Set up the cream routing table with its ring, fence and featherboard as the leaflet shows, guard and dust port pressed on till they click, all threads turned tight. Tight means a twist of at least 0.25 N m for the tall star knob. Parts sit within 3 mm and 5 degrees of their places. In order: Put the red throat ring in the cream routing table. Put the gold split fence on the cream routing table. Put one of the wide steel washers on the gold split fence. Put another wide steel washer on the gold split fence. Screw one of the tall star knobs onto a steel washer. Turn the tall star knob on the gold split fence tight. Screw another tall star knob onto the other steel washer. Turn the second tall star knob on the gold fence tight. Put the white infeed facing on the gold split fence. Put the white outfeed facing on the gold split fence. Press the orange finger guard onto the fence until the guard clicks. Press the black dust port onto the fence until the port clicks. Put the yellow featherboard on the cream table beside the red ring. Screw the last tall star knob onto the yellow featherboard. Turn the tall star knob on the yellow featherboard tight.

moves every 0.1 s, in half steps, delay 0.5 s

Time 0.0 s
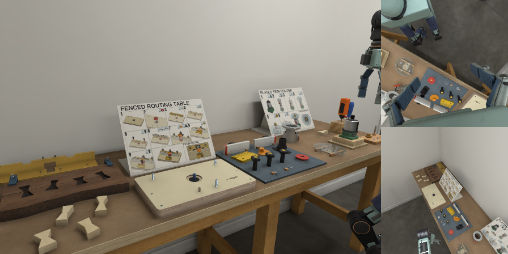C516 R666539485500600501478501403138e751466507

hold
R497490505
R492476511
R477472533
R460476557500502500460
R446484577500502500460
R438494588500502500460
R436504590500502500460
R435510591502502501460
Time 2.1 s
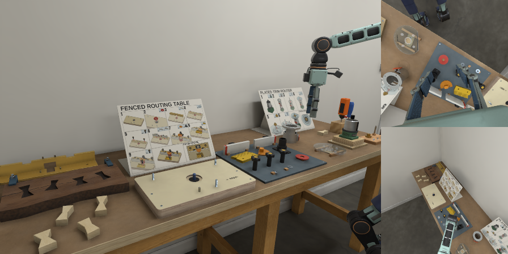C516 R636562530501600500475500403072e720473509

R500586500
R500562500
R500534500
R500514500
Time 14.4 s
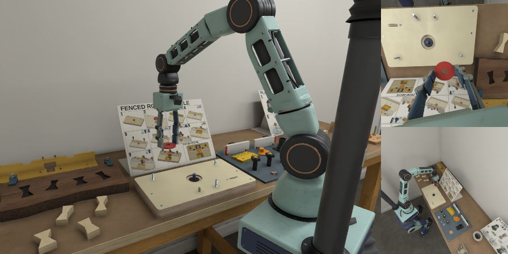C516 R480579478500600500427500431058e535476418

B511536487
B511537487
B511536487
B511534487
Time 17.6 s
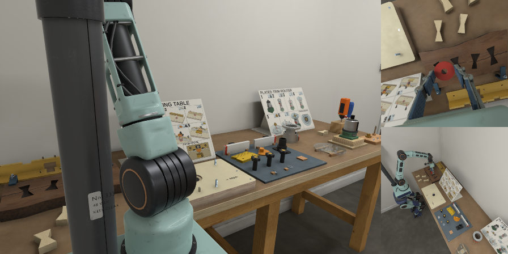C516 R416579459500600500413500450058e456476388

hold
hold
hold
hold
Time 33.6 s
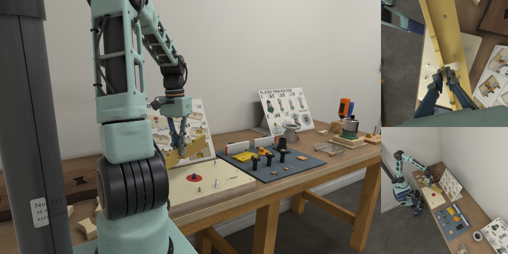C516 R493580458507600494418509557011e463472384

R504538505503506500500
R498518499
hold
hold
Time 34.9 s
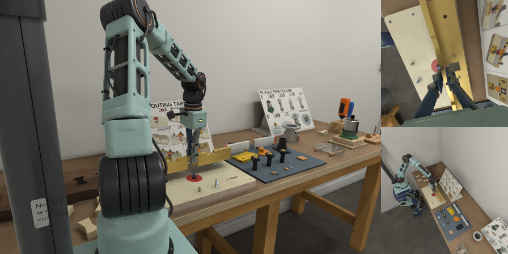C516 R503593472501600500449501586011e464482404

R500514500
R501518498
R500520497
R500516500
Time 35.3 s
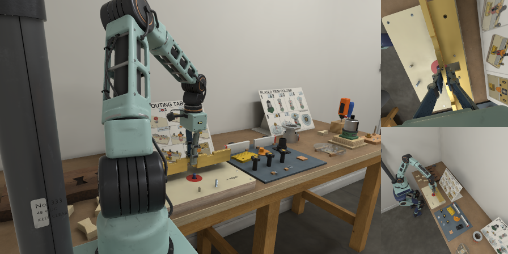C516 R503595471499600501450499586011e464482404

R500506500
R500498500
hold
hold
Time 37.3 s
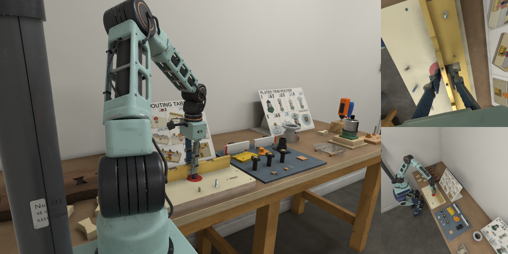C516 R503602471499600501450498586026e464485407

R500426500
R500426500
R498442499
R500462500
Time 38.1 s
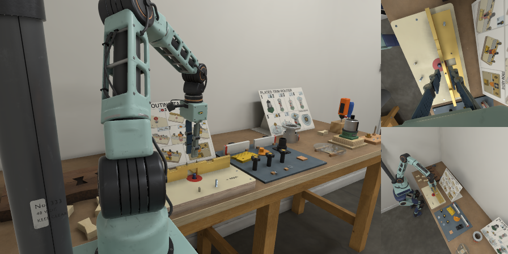C516 R503584471499600502450498586026e465479399

B500499500
B500498500
B499496500
B499493500
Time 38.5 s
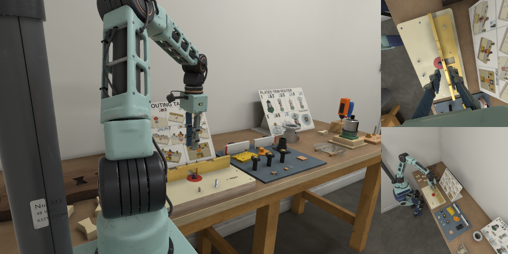C516 R503578471499600501450498586026e465478397

B499491500
B499489500
B498487500
B498485500
B498483500
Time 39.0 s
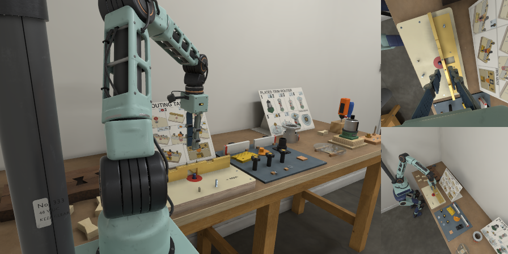C516 R504578471499600501450498586026e466478397

B498481501
B498479501
B497477500
B497476500
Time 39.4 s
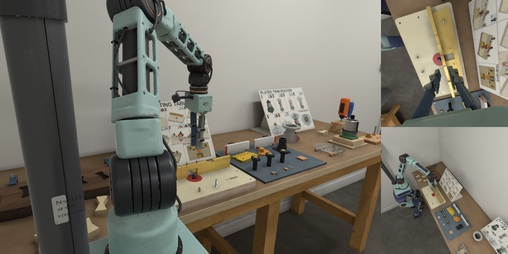C516 R508578473499600501450498586026e470478399

B497473500
B497472500
B496470500
B496469501
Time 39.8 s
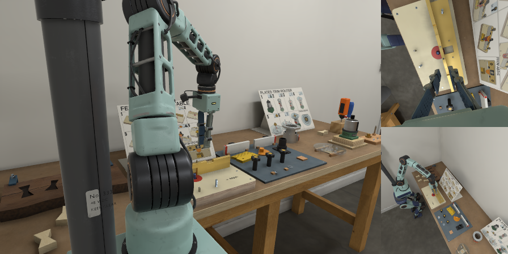C516 R515578476499600501450498586026e478478402

B496467501
B496466500
B496465500
B496464500
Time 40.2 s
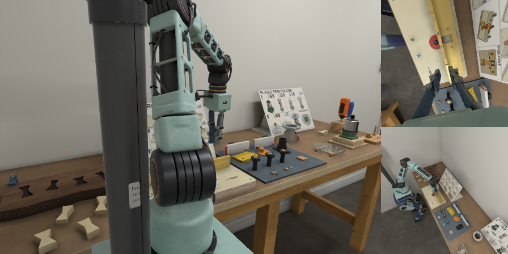C516 R526578481499600501450498586026e488478407

B496464500
B495462501
B495462501
B495461500
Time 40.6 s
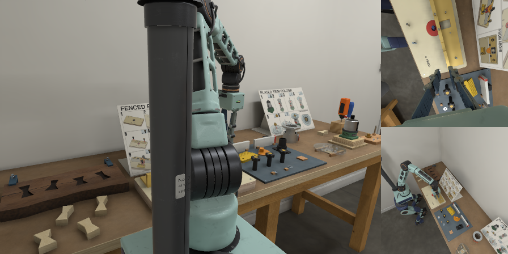C516 R541578487499600501449498586026e505478414

B495460500
B495459500
B496459501
B496459501
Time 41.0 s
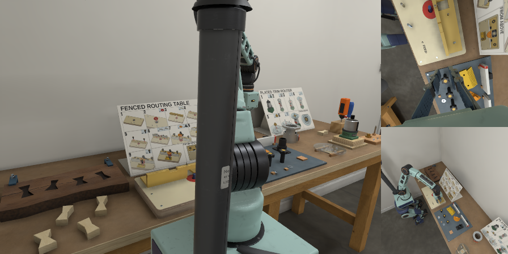C516 R556578494499600501449498586026e520478421

B495461500
B495461500
B495460500
B495461501
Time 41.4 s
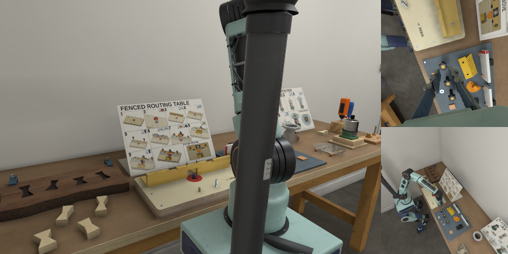C516 R570578500499600501449498586026e532478426

B495461501
B496462500
B496462500
B496463500
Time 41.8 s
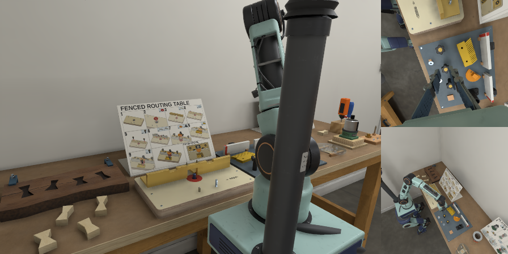C516 R588578508499600501449498586026e553478435

B495464501
B495465501
B496467500
B497469500
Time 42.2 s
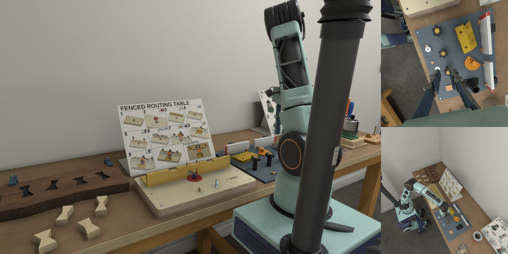C516 R601578514499600501449498586026e564478440

B497469500
B496470500
B496472500
B497474501
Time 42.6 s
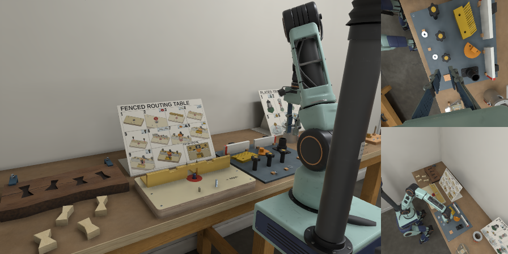C516 R616578520499600501449498586026e579478446

B497475501
B497477500
B498479500
B498482500
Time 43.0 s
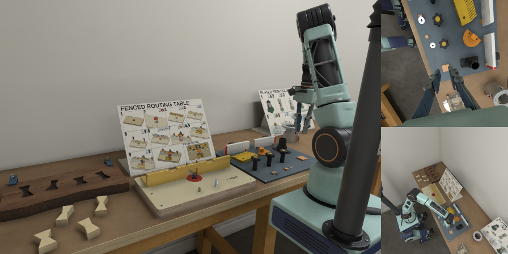C516 R628578526499600501449498586026e591478452

B498484500
B498485500
B499487500
B499489500
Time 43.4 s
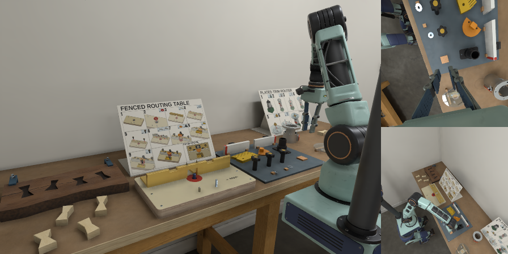C516 R638578530499600501449498586026e601478456

B499492500
B499494500
B499496500
hold
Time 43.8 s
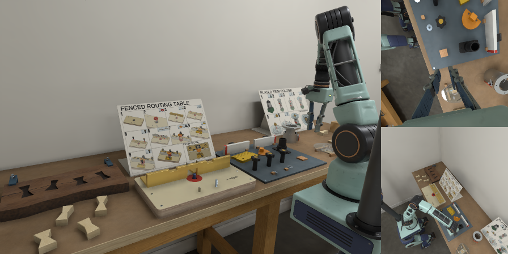C516 R645578533499600501449498586026e608478459

hold
hold
hold
hold
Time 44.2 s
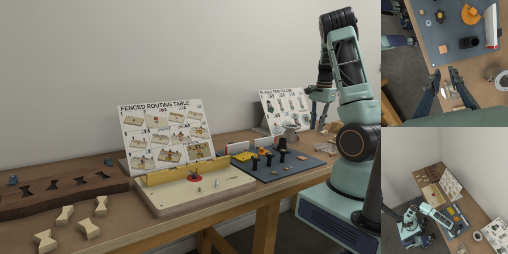C516 R649578535499600501449498586026e612478461

R493484495500492500500
R486470488500478500500
R470470476501454498500
R455480463501430498506
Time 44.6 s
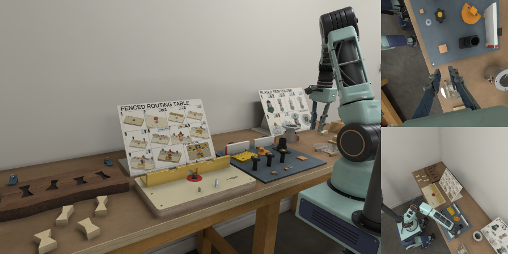C516 R649578535499600501449498586026e612478461

R444488455501412498500
R440494450504404498500
R437498448503402500500
R438498449503402500500
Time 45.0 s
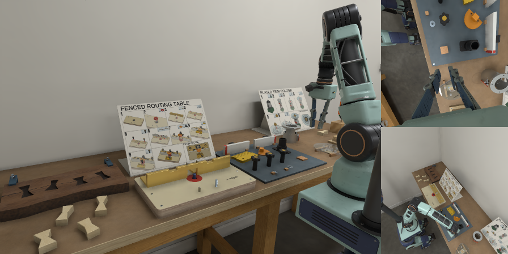C516 R646574532499600502434498575026e613475455

R438500449502402501500
R437502448502400501500
R438502449502400501500
R437506448500400503500
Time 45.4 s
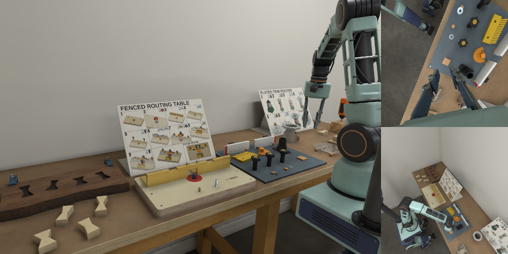C516 R633572522499600504401498515032e616469440

R437512448500402503500
R438520449500402503500
R438534449500402503500
R440548450499404504500
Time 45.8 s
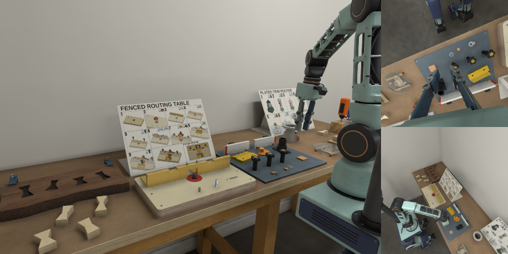C516 R619572511496600504418499443032e620466429

R446568455498414503500
R455586463499426502500
R468596472500448503500
R482592484500470503500
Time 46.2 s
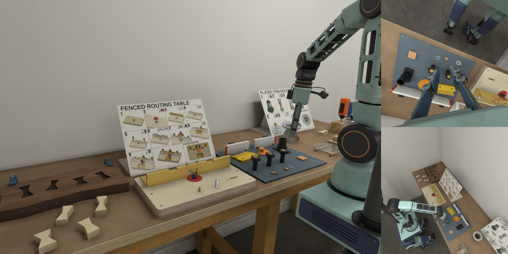C516 R607576502493600501470499405032e621466424

R493576493
R498550499500496500500
R503524500
R502508501
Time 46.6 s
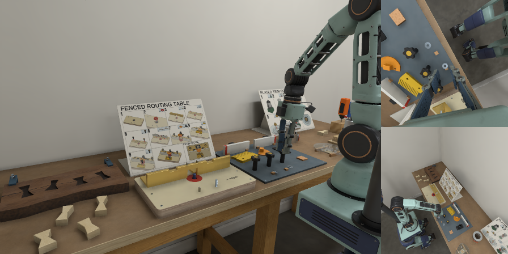C516 R595592493493600495530497405032e617467429

hold
hold
hold
hold
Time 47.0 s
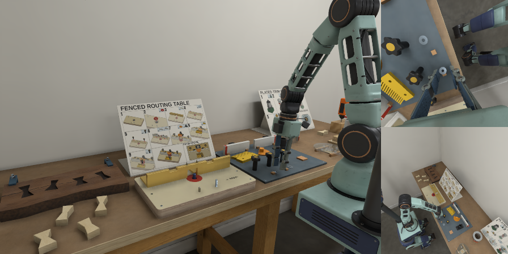C516 R594607491493600494540497408032e610470440

R495508504
R490518507499500502500
R493522507
R498520503
R500514500e487506511
R500510500
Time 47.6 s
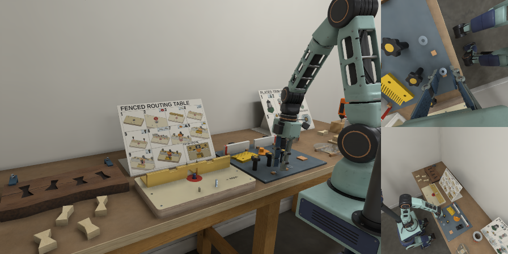C516 R594607491492600494540497408032e610470441

R498506499
hold
hold
hold
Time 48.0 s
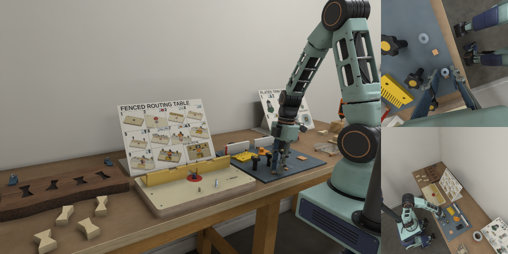C516 R592611493492599493540497408032e607472445

R500500500500502500488
hold
hold
hold
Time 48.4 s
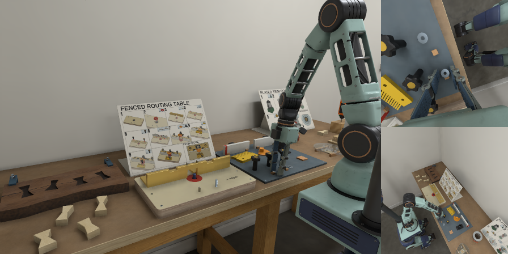C516 R592613493492599494540497408032e606472446

hold
hold
hold
hold
R500482500
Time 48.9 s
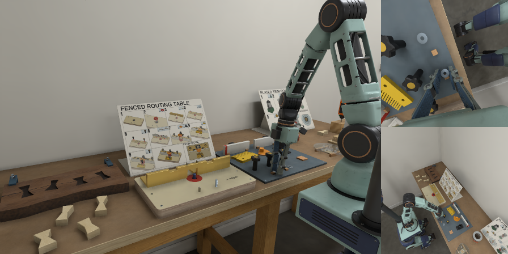C516 R592613493492599494539497408024e606472446

R497460500
R486436500501508498500
R473422500501516496500
R453426501501530491500
R433440501502544487500
R420460502503550485500
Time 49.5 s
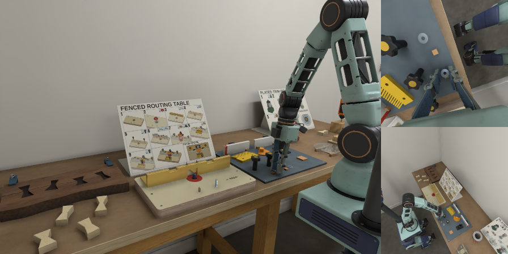C516 R592610493492599494539497408024e606471445

R417476503503554485500
R417492503500554486500
R417498503499554484500
R416500502496556485500
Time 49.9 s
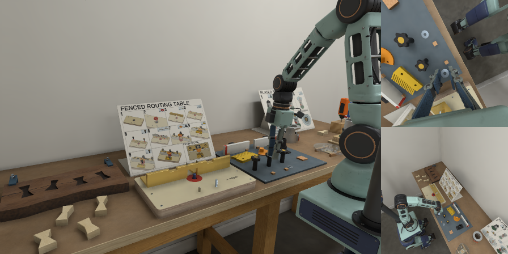C516 R585594493496600497522498403024e611468434

R416502502496556485500
R416502502495556487500
R416502502493554485500
R417504503492554487500
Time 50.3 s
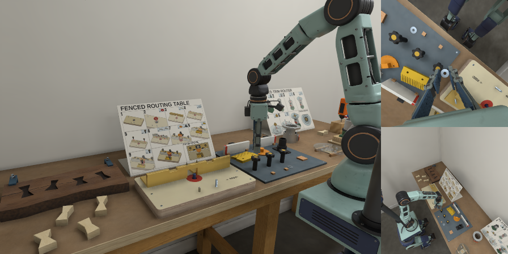C516 R567589494507600498482499402024e603469435

R420510502491552489500
R433522501490546493500
R446536501491536496500e450552529
R467542501494522498500
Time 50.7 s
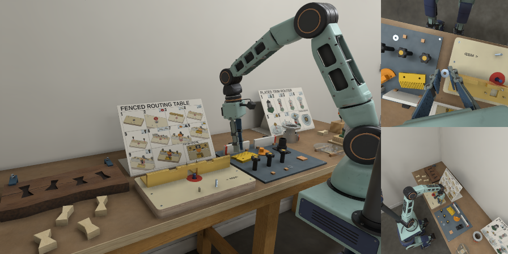C516 R548589495517598489443500418024e586477442

R487538501
R499522502502502501500
R500508500
R500500500500500500500
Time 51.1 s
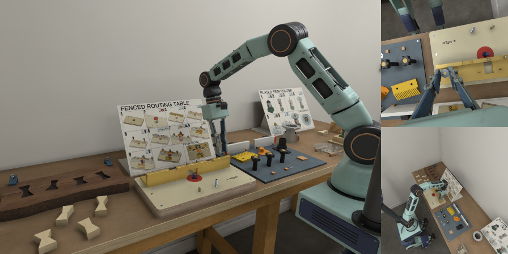C516 R532593496519595475418502443024e571489450

hold
hold
R500502503
R498502506
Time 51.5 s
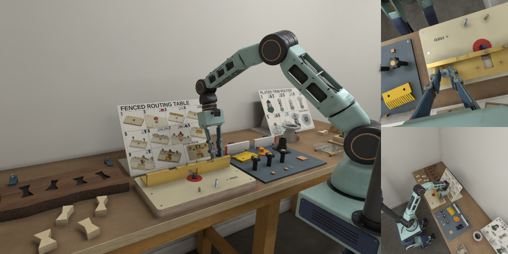C516 R529599496518595473414501449024e566495453

R499502509
R499502509
R497502508
R498504506
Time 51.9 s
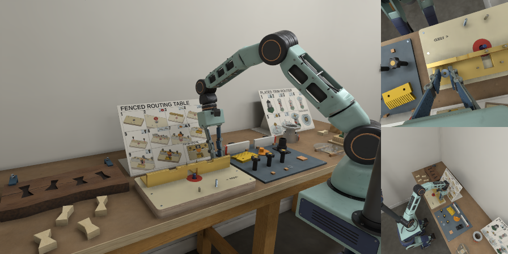C516 R529599496518595473414501449024e566495453

R499510504
R499514502
R500518500
R501518498
